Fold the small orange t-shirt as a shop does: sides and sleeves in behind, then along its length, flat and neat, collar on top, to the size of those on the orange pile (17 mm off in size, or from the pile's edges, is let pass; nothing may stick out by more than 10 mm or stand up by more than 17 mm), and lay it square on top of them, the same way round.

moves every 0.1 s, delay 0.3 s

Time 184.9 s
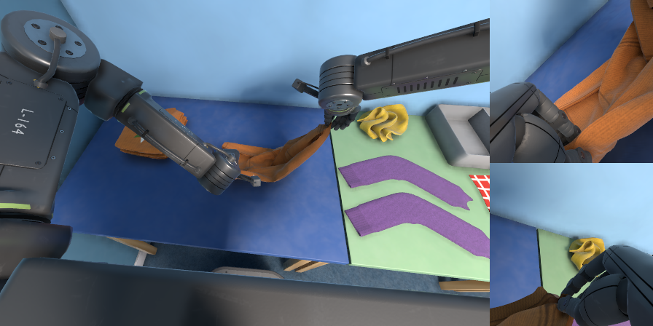C557 R551596344500600500570500572000t515541602i516552606m502541604r489541602l477542592e589515289 L488629328500600505493505400001t513476604i518462604m503463605r490462602l477461592e429539317 E504557

hold
hold
L499500499
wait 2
L499500499 E501495
E501474
E500445
E500421
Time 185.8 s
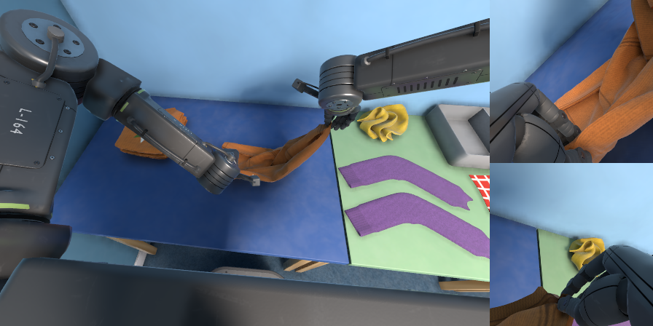C557 R551596344500600500570500572000t515541602i516552606m502541604r489541602l477542592e589515289 L487630328500600505492505400001t513476604i518462604m503463605r490462602l477461592e429539317 E505557

E500415
E500433
hold
hold
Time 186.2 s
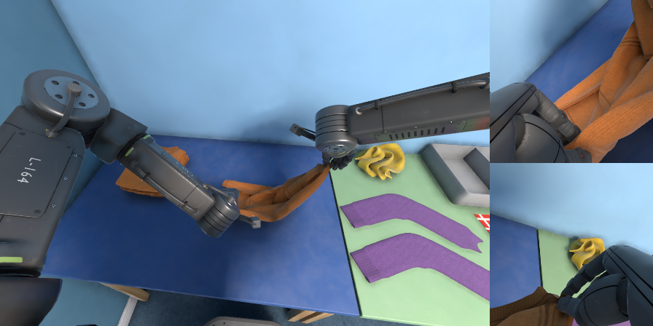C543 R551601339500600500570500571000t515541602i516552606m502541604r489541602l477542592e589520285 L488634324500600505492505400001t513476604i518462604m503463605r490462602l477461592e429544314 E505542

hold
hold
hold
hold
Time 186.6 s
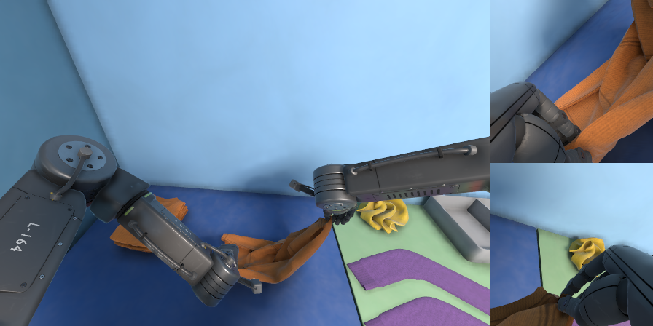C535 R551604338500600500570500571000t515541602i516552606m502541604r489541602l477542592e590523283 L488637323500600505492505400001t513476604i518462604m503463605r490462602l477461592e429547312 E505534

R500499499 L499499499
R502496500 L497494501
R504492500 L495488503
R506489501501499499500 L492482505
R507486501 L490479506501501500500
R507485502501498498500 L489476508e485479492
R508484503 L489474509e484477491
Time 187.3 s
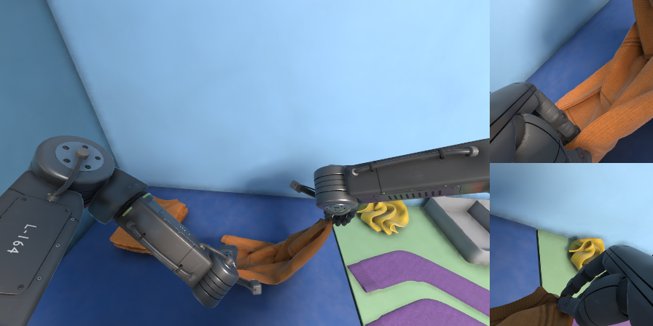C535 R552603338500600500570500571000t515541602i516552606m502541604r489541602l477542592e590522282 L487636323500600505492505400001t513476604i518462604m503463605r490462602l477461592e427545312 E505534

R508482504502498499500 L488473510e484476490
R508481504502499499500 L488471512501500500500
R506481505502499499500 L488470513e477483487
R505480506502499498500 L488468514502501500500e473488486
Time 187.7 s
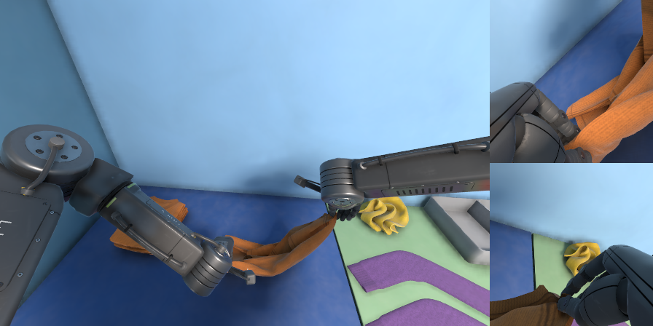C535 R555599339502600501569498572000t515541602i516552606m502541604r489541602l477542592e592521280 L484629326500600505491505401001t513476604i518462604m503463605r490462602l477461592e422538309 E505534

R504479508 L488467514e473491485
R504478509502499498500 L488466516502501500500e471491484
R504478510502498498500e497492495 L488466517e473494485
R504477511 L488465519502500500500
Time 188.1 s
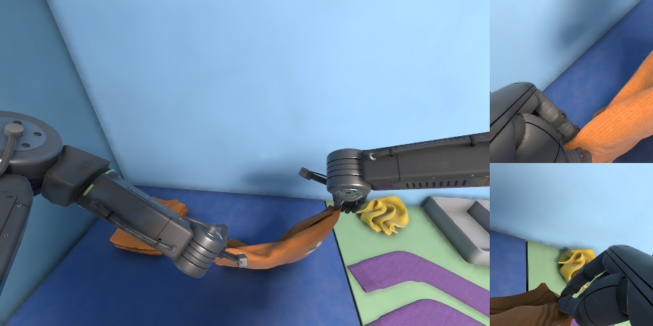C535 R557593341503600503568496573000t515541602i516552606m502541604r489541602l477542592e593519278 L480620330500600507490507401001t513476604i518462604m503463605r490462602l477461592e415533305 E505534

R504476512502499498500 L489463520
R504476514502499498500 L490463521502501500500e482492486
R504476515503499498500 L490462523502501500500e482496487
R504477516503499498500 L490462524503501500500e484496488
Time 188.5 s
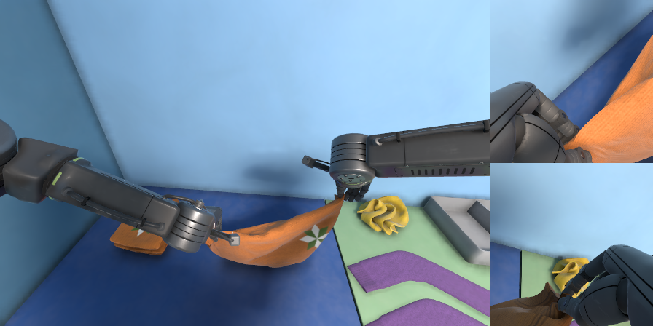C535 R558586345505600505567493574000t515541602i516552606m502541604r489541602l477542592e593516276 L477609336500600508490508401001t513476604i518462604m503463605r490462602l477461592e407531300 E505534

R503478517503499498500 L491462526e489493489
R503478517502499498500 L491462526503501499500e493490490
R502479518502499498500 L493463527
R502480518502499498500 L493464528503500499500
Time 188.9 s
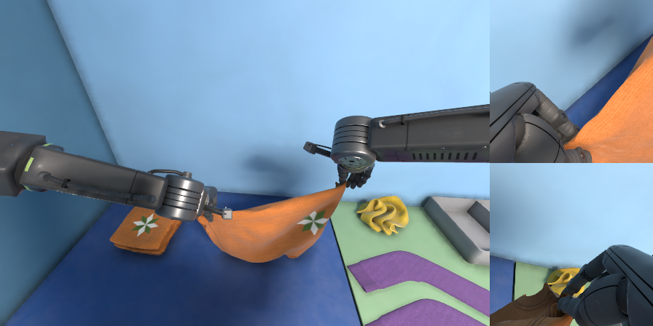C535 R560580350507600507566490575000t515541602i516552606m502541604r489541602l477542592e591514276 L474598343501599510489510401001t513476604i518462604m503463605r490462602l477461592e402529296 E505534

R502482519503499498500 L494466529503500500500
R502483519 L494467530503500500500
R502484520503499498500 L495469530503500500500
R503484520 L496470531
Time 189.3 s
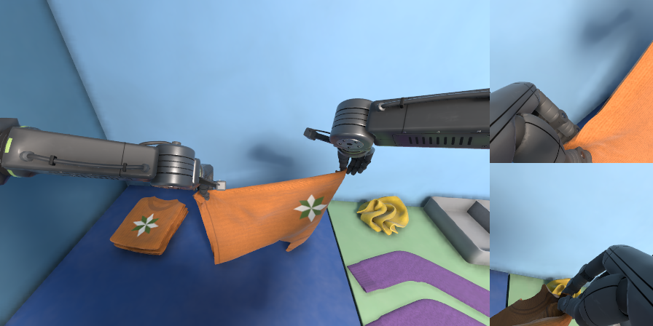C535 R560574355509599509565488575000t515541602i516552606m502540604r489541602l477542592e589514277 L472587352502599512488513401001t514476604i518462604m503463605r490462602l477461592e401526294 E505534

R503485521502499498500 L496472531503500500500e510493503
R503485521502499499500 L497473531
R502486521502499499500 L497474531503500500500
R502486520503499499500e487501509 L498476532
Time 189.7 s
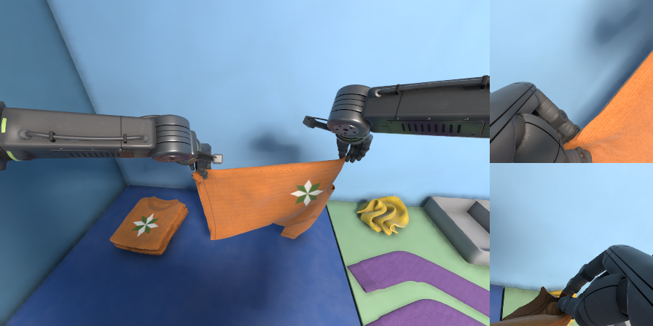C535 R561569362510599511564485575000t515541602i516552606m502540604r489541602l477542592e587514279 L471578362502599515488515402001t514475604i518462604m503463605r490462602l477461592e403524294 E505534

R502487520e486501509 L498477532503500500500
R502488520502499498500 L498479532
R503490520502499498500 L498481531
R502491520 L499482530502500499500
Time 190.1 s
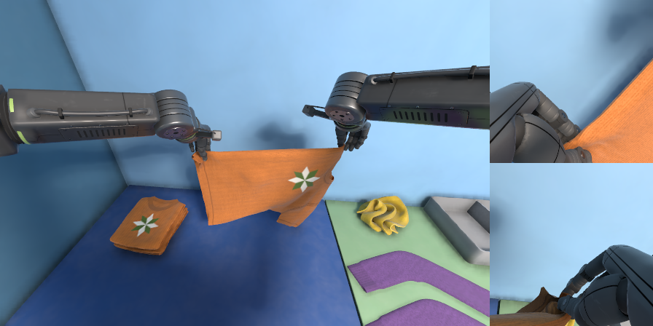C535 R562564369511598513563483576000t515541602i516552606m502540604r489541602l477542592e583514281 L470570372502599517488517402001t514475604i518462604m503463605r490462602l477461592e407522296 E505534

R502492519502499499500 L500483529
R502492518 L500485528503500500500e519501511
R502493516502500499500 L500486527
R502493515 L500487525
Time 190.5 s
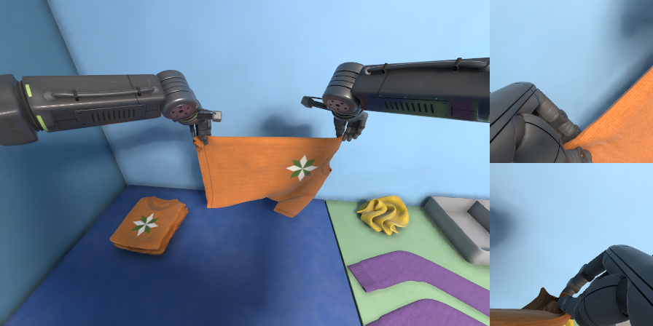C535 R562561375513598515562480576000t515541602i516553606m502540604r489541602l477542592e579515284 L470564382502598518488519402001t514475604i518462604m503463605r490462602l477461592e411522298 E505534

R502494514502500499500 L500489523502500500500
R502495513 L500491520
Rm502493496 L500494514
R501498504 L500496508
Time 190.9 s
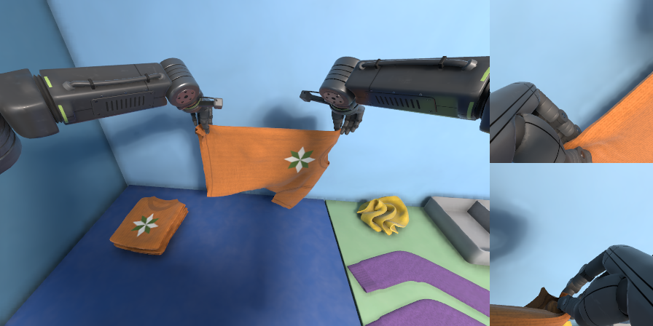C535 R563559381514598516562479576000t516541602i516553606m502540604r489541602l477542592e576516287 L470560390502598520488520403001t514475604i518462604m503463605r490462602l477461592e417523301 E505534

hold
R501499499
hold
hold
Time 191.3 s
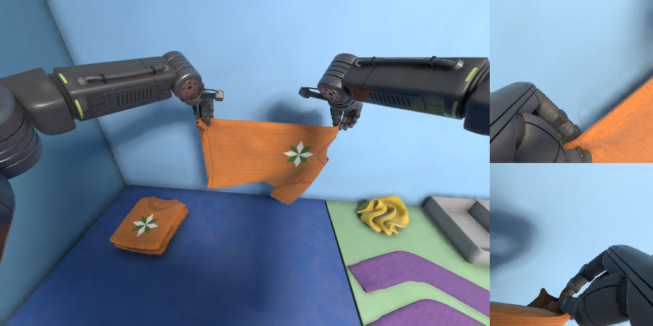C535 R563558384514598517562478576000t516541602i516553606m502539604r489541602l477542592e575517288 L471558395502598521488521403001t514475604i518461604m503463605r490462602l477461592e420524303 E505534

hold
hold
hold
hold
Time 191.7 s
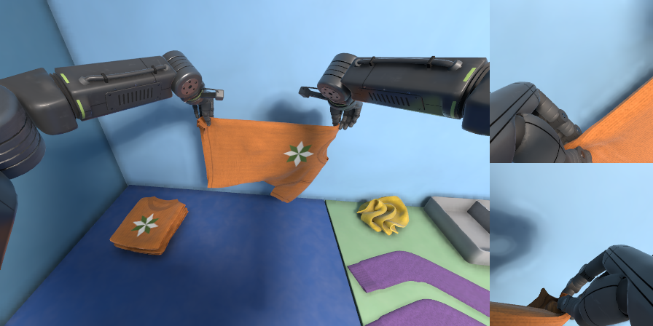C535 R563558384514598517562478576000t516541602i516553606m502539604r489541602l477542592e575518289 L471558395502598521488521403001t514475604i518461604m503463605r490462602l477461592e420524303 E505534

hold
hold
hold
hold
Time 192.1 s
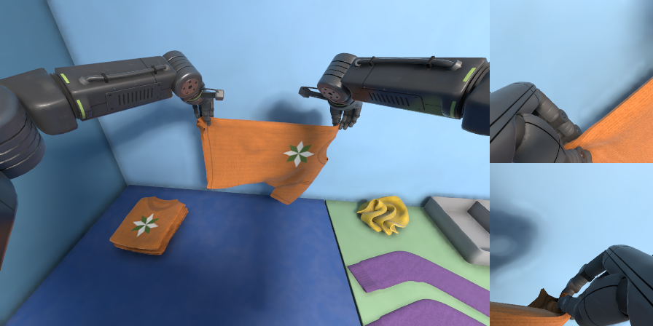C535 R563558384514598517562478576000t516541602i516553606m502539604r489541602l477542592e575518289 L471558395502598521488521403001t514475604i518461604m503463605r490462602l477461592e420524303 E505534

hold
hold
hold
hold
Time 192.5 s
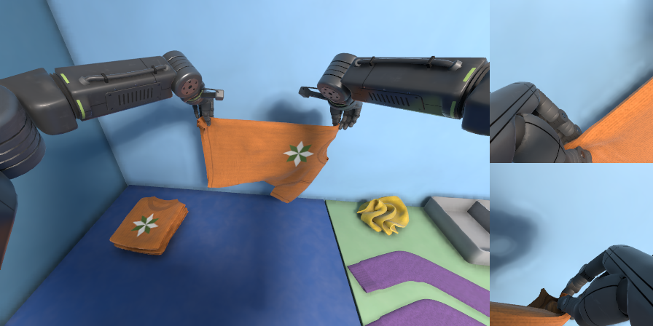C535 R563558384514598517562478576000t516541602i516553606m502539604r489541602l477542592e575518289 L471558395502598521488521403001t514475604i518461604m503463605r490462602l477461592e420524303 E505534

hold
hold
hold
hold
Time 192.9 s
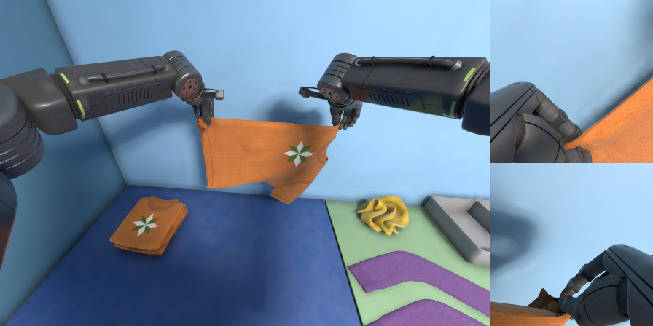C535 R563558384514598517562478576000t516541602i516553606m502539604r489541602l477542592e575518289 L471558395502598521488521403001t514475604i518461604m503463605r490462602l477461592e420524303 E505534

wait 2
R501505498 L499505498
R501510498499500500500 L499511497
R500515497 L499516497501499500500
R500518497499500501500 L499519497
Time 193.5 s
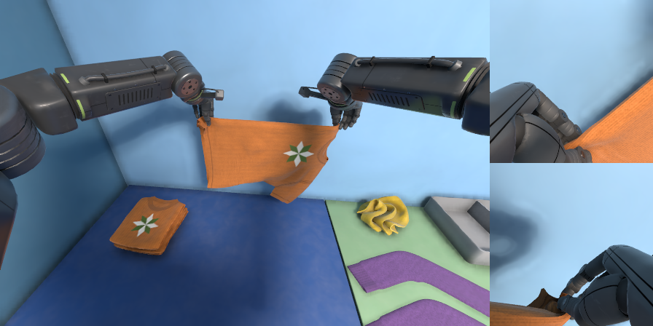C535 R563558384514598517562478576000t516541602i516553606m502539604r489541602l477542592e575518289 L471558395502598521488521403001t514475604i518461604m503463605r490462602l477461592e420524303 E505534

R500519496499500501500 L499520497
R500520496498500501500 L499520496501500500500e497506501
R500521495498500501500e501507503 L499521495e497505501
R500522495498500502500e501507503 L499522494501500500500
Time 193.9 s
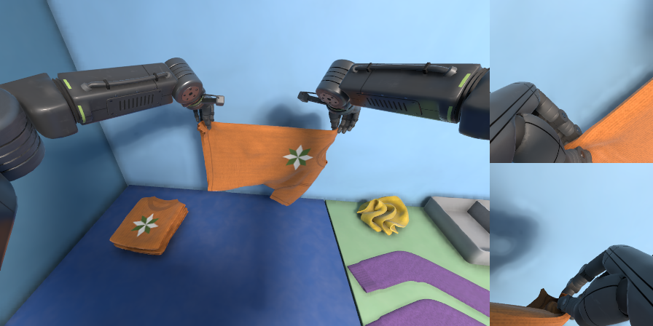C535 R563563384514598516562479576000t516541602i516553606m502539604r489541602l477542592e575519289 L471562395502598522489522403001t514475604i518461604m503463605r490462602l477461592e418525303 E505534

R500522494e502506502 L499523493501500500500
R500522492498500502500 L498523491501500500500
R500522489 L498523488501500500500
R499522486498500502500 L498523485502500500500
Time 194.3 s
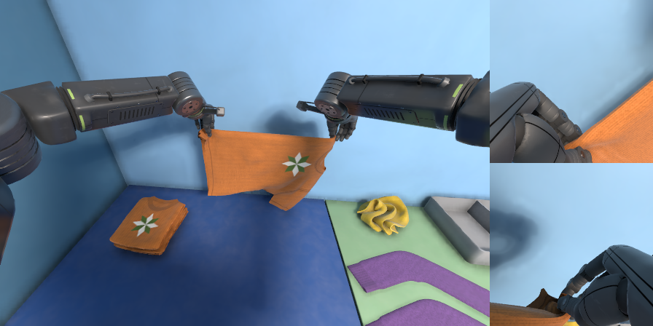C535 R563569383512598514562481576000t516541602i516553606m502539604r489541602l477542592e576521290 L471568394503597523489523403001t514475604i518461604m503463605r490462602l477461592e417526303 E505534

R499522482498500502500 L497523482
R499522480498501502500 L497524479
R499522477498501502500 L497524477501500500500
R498523476497501502500 L497524475501500500500
